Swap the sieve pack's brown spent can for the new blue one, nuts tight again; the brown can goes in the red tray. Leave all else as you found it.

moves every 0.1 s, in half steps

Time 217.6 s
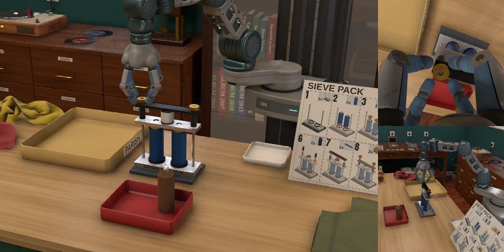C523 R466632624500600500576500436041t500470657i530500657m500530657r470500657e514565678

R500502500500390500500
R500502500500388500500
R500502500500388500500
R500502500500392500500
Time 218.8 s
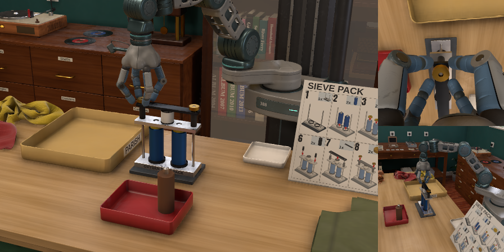C523 R466633624500600500593500537041t500470657i530500657m500530657r470500657e513567679

R500498500500504500500t500510500i491500500m500490500
R500500500500504500500t500505500i495500500m500495500r505500500
R500500500500504500500t500504500i496500500m500495500r505500500
R500500500500506500500t500501500i499500500m500499500r503500500
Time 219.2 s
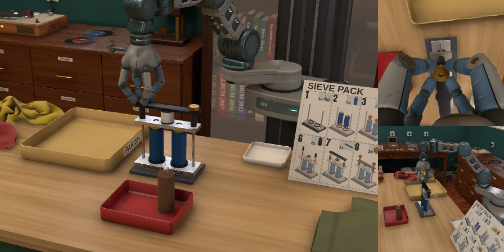C523 R465633624500600500594500534026t500478658i523500657m500523658r476500658e513567678

R500500500500514500500t500509496i487500494m500486494r512500494
R500500500500550500500t500516492i477500488m500476487r522500488
R500500500500590500500t500516491i476500487m500475486r522500487e502500501
R500498500500608500500t500515492
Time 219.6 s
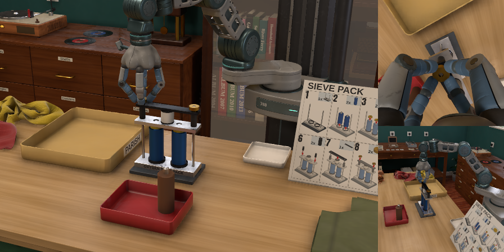C523 R465633625500600500599500488022t500480656i520500656m500521657r479500656e513566678

R500498500500610500500t500516491i476500486m500474485r523500487
R500498500500610500500t500517491i474500485m500473484r524500486
R500498500500610500500i473500484m500472483r525500486
R500498500500612500500t500518490i473500483m500471482r525500485
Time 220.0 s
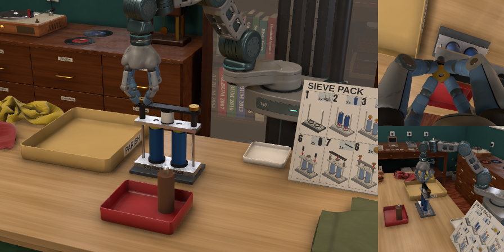C523 R465633625500600500558500419022t500480656i520500656m500521657r479500656e514565677

R500498500500612500500
R500498500500610500500
R500498500500610500500
R500498500500610500500t500519490i472500482m500470481r526500484e502498497
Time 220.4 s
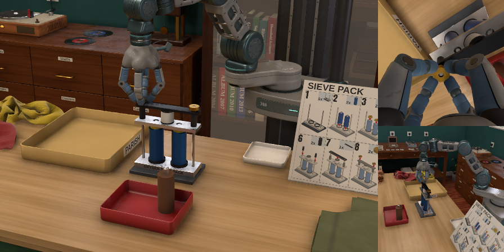C523 R466633625500600500479500402022t500480656i520500656m500521657r479500656e516563676

R500498500500612500500
R500498500500612500500
R500498500500610500500
R500498500500610500500
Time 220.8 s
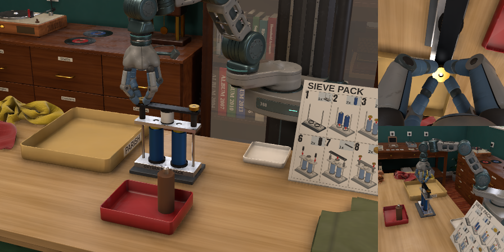C523 R466633624500600500419500441021t500480656i520500656m500521657r479500656e517563675

R500498500500612500500
R500498500500612500500
R499498502500610500500
R499498502500610500500
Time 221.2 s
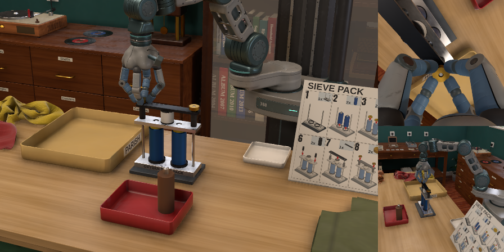C523 R466633624500600500405500530021t500480656i520500656m500521657r479500656e519562673

R499498502500612500500
R500498500500612500500e503498495
R500498500500610500500
R499498502500610500500
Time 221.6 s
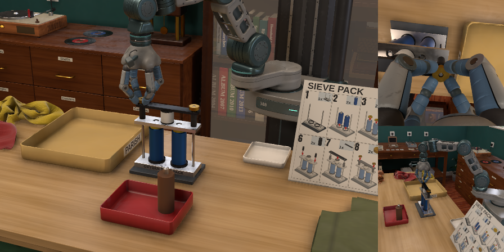C523 R465633624500600500458500591022t500480656i520500656m500521657r479500656e520561671

R502498501500608500500t500514493i479500488m500477487r519500490
R502498501500586500500t500513494i480500489m500478488r517500491
R502498501500558500500t500514493i479500488m500477487r519500490
R500498500500538500500t500516492i475500486m500474485r522500488
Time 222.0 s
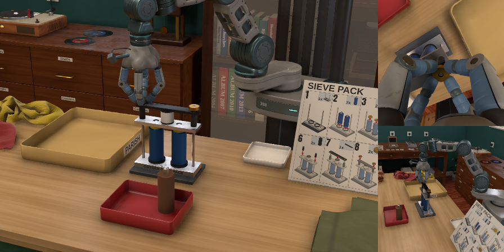C523 R465633624500600500512500599022t500480656i520500656m500521657r479500656e522561669

R500498500500524500500t500518490i472500484m500471482r525500486
R502498501500512500500t500519490i471500483m500470481r526500485
hold
hold
R500498500500504500500t500514493i478500488m500477487r520500490
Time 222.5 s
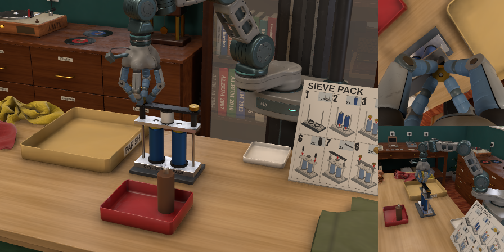C523 R465633624500600500519500598022t500480656i520500656m500521657r479500656e522561669

R500498500500506500500t500505498i492500496m500492496r507500497
R502498501500508500500t500499500i501500500m500501500r499500500
R502496501t500497500i503500500m500503500r497500500
R500486500500504500500t500495500i505500500m500505500r495500500
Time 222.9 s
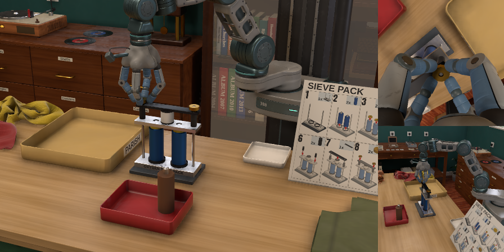C523 R466633624500600500523500597027t500477657i523500657m500523657r477500657e522561669

R502470501t500482500i518500500m500518500r482500500
R507444505t500471500i529500500m500528500r471500501
R514426512500498500500t500468500i532500500m500532500r469500500
R533432530500496500500t500479500i523500500r478500500
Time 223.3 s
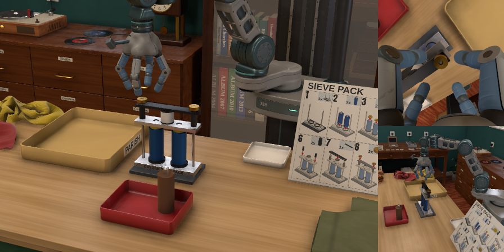C523 R467622626500600500523500597078t500450657i547500657m500547658r453500657e524560670

R556454549i512500500r488500500
R569480558501498498500m500505500
R569502558501496498500e564468559
R551512546
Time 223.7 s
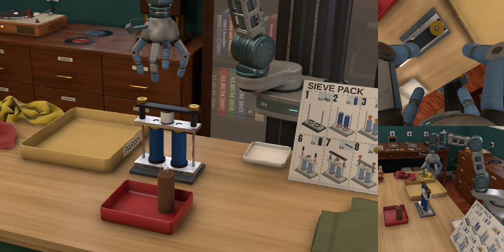C523 R480617637500600499521501598099t500441657i559500657m500559657r441500657e538551681

R531512529
R514508512
hold
hold
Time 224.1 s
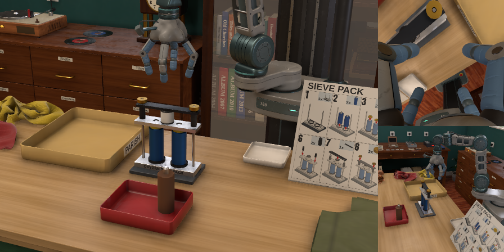C523 R485618641500600500520500598100t500441657i559500657m500559657r441500657e542550685

R500500500
hold
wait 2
R500502500
hold
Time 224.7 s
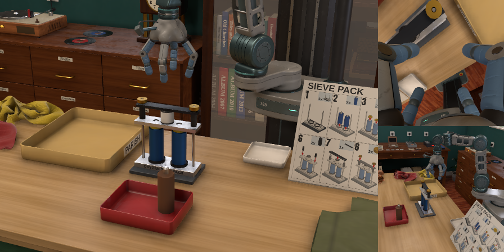C523 R485618641500600500521500598100t500441657i559500657m500559657r441500657e541550685

hold
hold
hold
hold
